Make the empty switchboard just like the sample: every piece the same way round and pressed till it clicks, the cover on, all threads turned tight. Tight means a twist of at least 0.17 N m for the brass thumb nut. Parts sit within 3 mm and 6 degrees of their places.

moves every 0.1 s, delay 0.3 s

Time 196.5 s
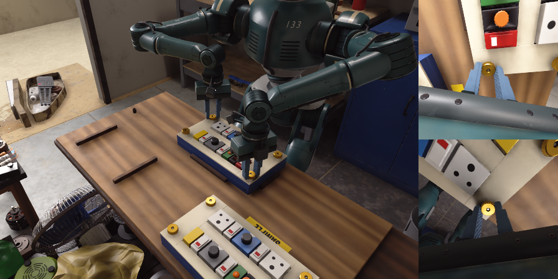C538 R501652480500600500400500497024e442598525 L525653409500600500595500531024e596569411

R500500500500555499500 L501500500501554499500e501504499
R500500500500555499500 L501500500500555499500
R500499500499554500500 L501500500500555499500
R500499500499555500500 L501500500500555499500
R500499500500555499500 L501500499500554499500
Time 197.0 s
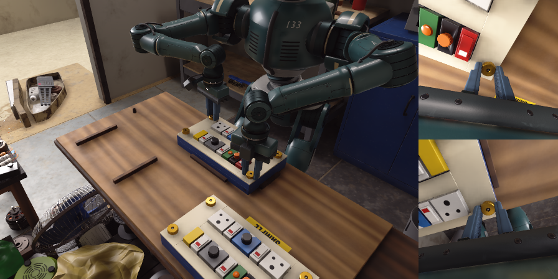C538 R501652479500600500448500585024e442600525 L525653409500600500574501433024e597573410

R500499500500554499500 L501500499500554499500e500503499
R500499501500554500500 L501500499500554499500
R500499501500555500500 L501500499500555499500
R500499501500555500500 L501500499500555499500
R500499501501555500500 L501500499500555499500e501501500
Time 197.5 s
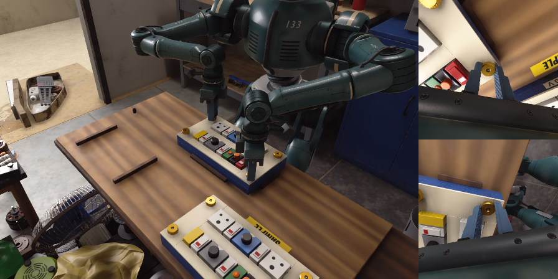C538 R501652479500600500547500588024e443602526 L525653409500600501480500402024e598576409

R500499501501554500500e500500499 L501500499500554499500
R500499501501554499500 L501500499500554499500
R501499501500554499500 L501500499500554499500
R501499501500555499500 L501500499500555499500
R501499501501555499500 L500500499500555499500
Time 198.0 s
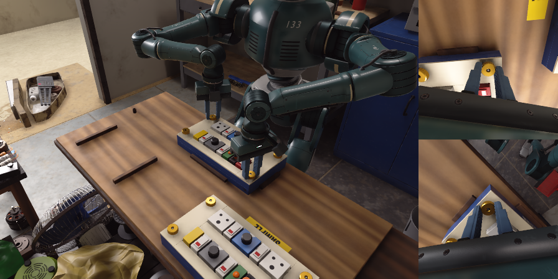C538 R501652479499600500600501504024e443604526 L525653409500600500405500468024e599578409

R501499501501554499500 L500500499500554499500
R501499501500542499500 L500500499500543499500e499500500
R501499501500521499500 L501500500500521499500
hold
hold
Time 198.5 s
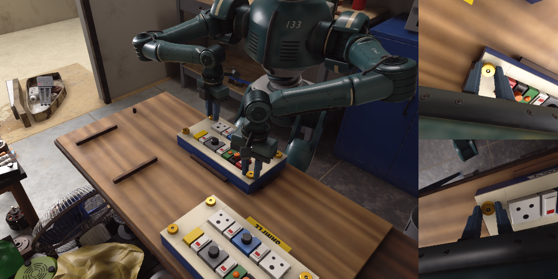C538 R501652479500600500556500417024e443607526 L525653409499600500423499563023e599581408

R500499500500520500500 L501500500500519499500
R500499500500539500500 L501500500500537499500
R500499500500546500500 L501500500500544499500
R500499500500543500500e501501499 L501500500500542499500
R500499500501528500500 L501500499500526500500
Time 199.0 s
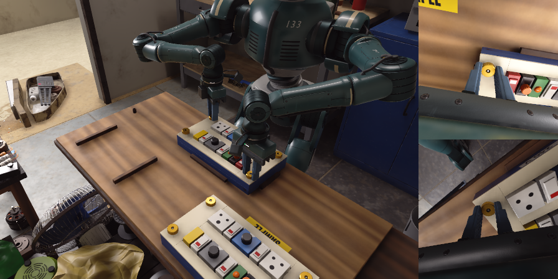C538 R501652479500600500529500404023e444608526 L525653409500600500444500583023e599581409

L500500499500509500500
R500500500500503500500
hold
hold
hold
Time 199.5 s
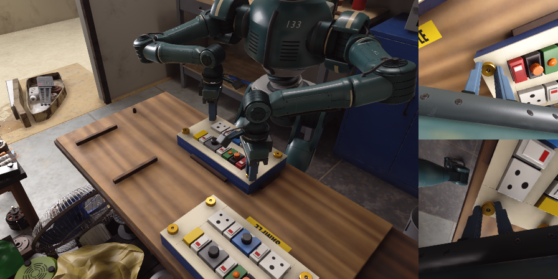C538 R501652479500600500480500402024e444609526 L525653409500600501488499599023e599582408

hold
hold
R500501501
hold
hold
R500501500500500500510 L500500499499500500510
R500501500500500500509
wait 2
R500499500500497500500 L500499501500497500500
R500497500500492500500 L500497501500492500500
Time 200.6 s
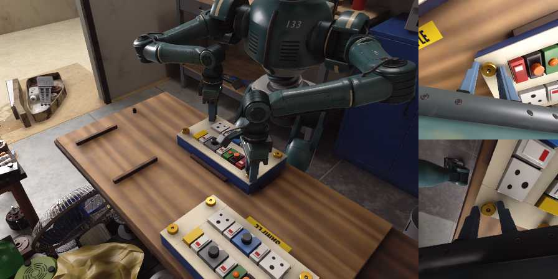C538 R501652479500600500480500402033e444609526 L525653409500600500488500599033e599582408

R500496500500480500500 L500496500500480501500
R500495500500464500500 L500495500500464501500e501493501
R499494499500453500500 L501495501500452500500e500492501
R498493498500447500500 L501494502500447500500e501492501
R497492497499444501500 L502493502499445501500
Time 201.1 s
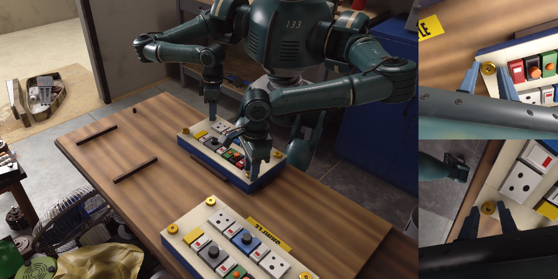C538 R501651479500600500495500400033e444609526 L525652409500600500473500596033e600581408

R495492496499444501500 L504493503499445501500
R494493494500445500504 L505493505500445501504
R492493492500444500500 L506493506500445501500e506490502
R491494491500443500500 L508494508500444500500e506489502
R489495490500444501500 L509494509500444500500e507490502
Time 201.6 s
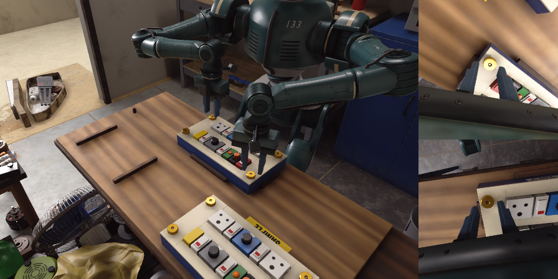C538 R499647478500600500581500442033e443604526 L526648410500600500405500530033e601577409

R489497489499444501500 L510496510500444501500
R489498489500444500500 L511498511500444501500
R488499489500445500500 L510498511500445501500
R488499488499444501500 L510499511500445500500e508491502
R488500488499443501500 L511499510500444500500e507490503
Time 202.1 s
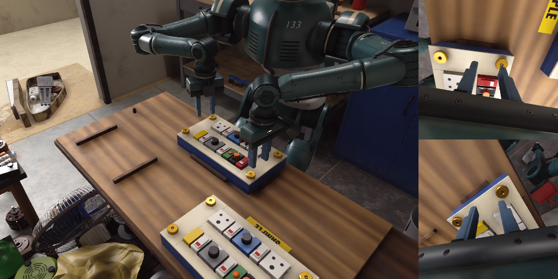C538 R494644473500600500590500543037e442601526 L531645414500600500427500431037e605572410

R488500488500443500500 L511499511500444501500e508492503
R489500489500444500500 L511500511500444501500e508493503
R490500489500444501500 L511501510500445500500e506492503
R490501490500444501500 L510501511500444500500
R490501490500444500500 L510500510500444500500
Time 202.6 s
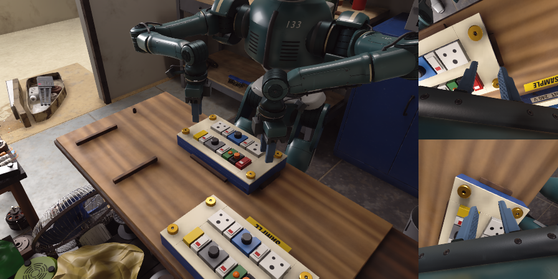C538 R487644467500600500506500600037e442599526 L537644420500600500524500403037e610568411

R491501492500444500500 L509500509500445501500
R492501493499443501500 L508501508500444501500e504491504
R493501493499447501500 L507501508500444500500e501490504
R494502494500452501500 L506501507500444500500
R496503496500464500500 L506502506500447500500
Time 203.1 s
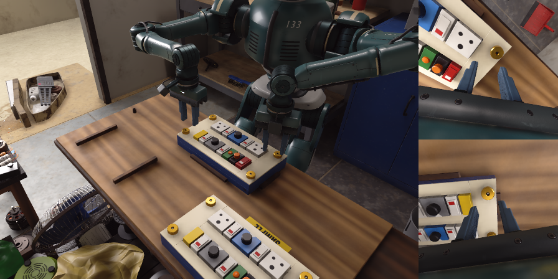C538 R481644462500600500416500554037e442598525 L543645425500600500596500473037e614565412

R498504498500481500500 L505502504500453500500
R499504499500492500500 L504502504500465500500
L502504502500482500500
L501504501500493500500
L501502501500498500500
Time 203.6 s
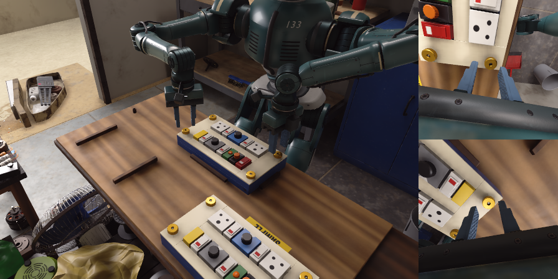C538 R479646459500600500402500482037e443598524 L547645429500600500574500567037e615561414

L500500500
hold
hold
R500506501 L500506500e497499500
R500512501 L501512499
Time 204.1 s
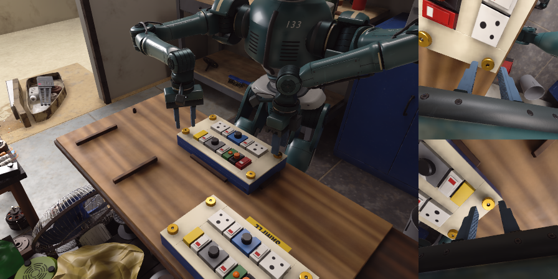C538 R479646459500600500402500480037e443598524 L547647429500600500562500579037e615561414

R499514501 L501514499
R500512500500500500481 L500512500500500500480
R500507500 L500507500
hold
hold
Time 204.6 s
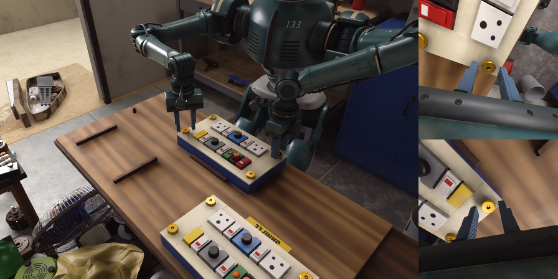C538 R478650459500600500402500480037e443600525 L547651429500600500562500579037e614562413

R500500500500504500500 L500501500500504500500
R500500500500524500500 L500501500500524500492
R500500500500546500492 L500501500500545500500e506514496
R500500500500555499500 L500501500500555500500
R500500500500557499500 L500501500500558499500
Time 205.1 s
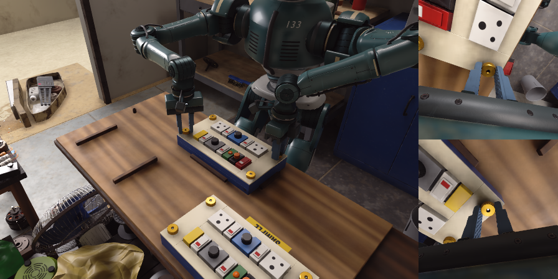C538 R478652459500600500401500483024e443601525 L547652429500600500564500577024e613563413

R500500500500557499500e500499500 L500501500500558499500
R500500500500557499500 L500501500500558499500
R499500500500558499500 L500500500500558499500
R499500500500558499500 L500500500500558499500e501504499
R499500500500557500500 L500500500500558499500
